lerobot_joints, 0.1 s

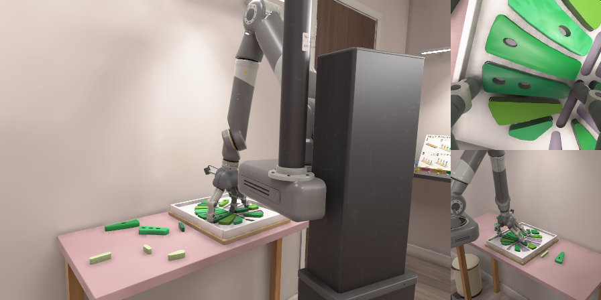R joints -4 31 9 141 40 -3 30, 423 94 901, 16 9 -98, 52 -85 1, 115, tips 0 -69 175, 30 126 156, 0 70 178, -30 125 157. Torso joints 859. Base. Camera -535 515 1259, 91 -41 -12, -41 -91 1
{"j1.pos": -3.8, "j2.pos": 31.1, "j3.pos": 8.8, "j4.pos": 141.0, "j5.pos": 40.3, "j6.pos": -2.5, "j7.pos": 30.3, "grip.pos": 76, "thumb_x.pos": 0.0, "thumb_y.pos": -68.7, "thumb_z.pos": 175.0, "index_x.pos": 30.3, "index_y.pos": 126.1, "index_z.pos": 155.5, "middle_x.pos": 0.0, "middle_y.pos": 69.9, "middle_z.pos": 177.9, "ring_x.pos": -30.3, "ring_y.pos": 124.8, "ring_z.pos": 156.9, "t1.pos": 858.6, "forward.pos": 0.0, "left.pos": 0.0, "turn_left.pos": 0.0}

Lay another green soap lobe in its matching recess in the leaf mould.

{"j1.pos": -7.3, "j2.pos": 28.2, "j3.pos": 5.4, "j4.pos": 141.5, "j5.pos": 40.3, "j6.pos": 0.6, "j7.pos": 29.8, "grip.pos": 83, "thumb_x.pos": 0.0, "thumb_y.pos": -76.4, "thumb_z.pos": 175.6, "index_x.pos": 30.3, "index_y.pos": 125.5, "index_z.pos": 156.1, "middle_x.pos": 0.0, "middle_y.pos": 73.1, "middle_z.pos": 178.0, "ring_x.pos": -30.3, "ring_y.pos": 125.8, "ring_z.pos": 155.9, "t1.pos": 858.7, "forward.pos": 0.0, "left.pos": 0.0, "turn_left.pos": 0.0}
